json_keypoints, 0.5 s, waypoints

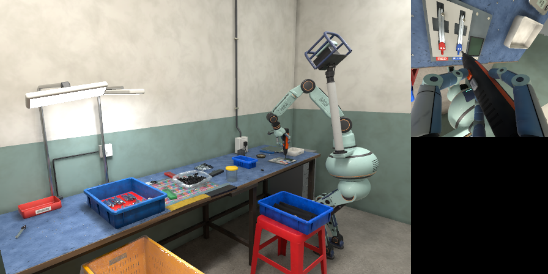R 341 139 168, -16 -51 -84, -24 -81 54, 43, tips 0 -32 146, 25 13 146, -25 14 146. Base. Camera -811 2046 622, 73 -66 -18, -67 -74 -3
{"arm": {"points": [361.1, 200.8, 269.2, 349.1, 164.6, 151.1, 333.6, 113.6, 185.3], "thumb": [0.0, -31.8, 145.9], "index": [25.1, 13.1, 146.4], "middle": [-25.4, 13.6, 146.3]}, "base": [0.0, 0.0, 0.000]}

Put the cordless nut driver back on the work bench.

{"arm": {"points": [361.3, 200.7, 299.4, 347.3, 158.0, 185.7, 335.8, 119.9, 211.3], "thumb": [0.0, -28.6, 144.9], "index": [18.1, 10.1, 143.4], "middle": [-18.4, 10.6, 144.3]}, "base": [0.2, 0.0, 0.000]}
